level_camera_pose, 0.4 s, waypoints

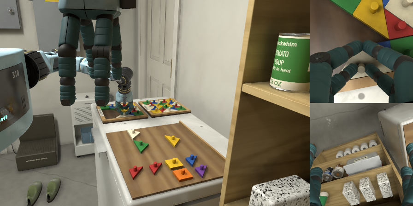R -76 74 307, 0 100 0, -3 0 100, 112, tips 19 -66 131, 19 66 131, -19 66 131, -19 -66 131. L -149 430 1128, -7 91 42, 99 0 17, 0, tips 19 8 131, 19 -5 130, -19 -12 131, -19 12 131. Base. Camera 473, 1 32 95, 100 -2 0
R481519327500600500497500600112t500500500i500500500m500500500r500500500 L463607532493591542599500517000t500500500i500500500m500500500r500500500 B500500500

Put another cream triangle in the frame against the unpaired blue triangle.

L463608532493591542599500517002t500505500i500495501m500499500r500501499
